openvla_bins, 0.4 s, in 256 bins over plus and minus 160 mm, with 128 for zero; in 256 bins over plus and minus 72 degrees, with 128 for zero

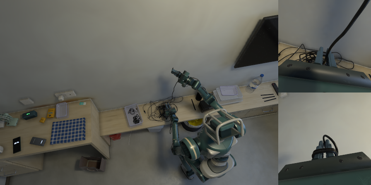R 273 -170 1484, -82 -54 18, 14 -51 -85, 9. L 305 134 2022, -26 -69 67, 96 -28 8, 12. Base. Camera 1998, -7 -50 -86

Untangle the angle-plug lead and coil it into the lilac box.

130 124 122 128 128 128 0 128 128 128 128 128 128 28 128 128 128
